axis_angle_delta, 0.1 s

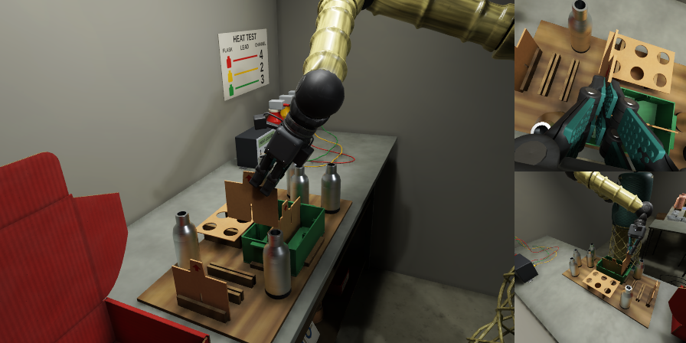R 781 -34 233, 49 -21 -84, -41 -91 -1, 3. Camera 736 672 555, 7 -92 -39, -100 -5 -6

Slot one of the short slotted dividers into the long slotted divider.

position: -2.6 -3.1 2.1; rotation: -0.51 0.66 -0.55 0.5; gripper: 0.0
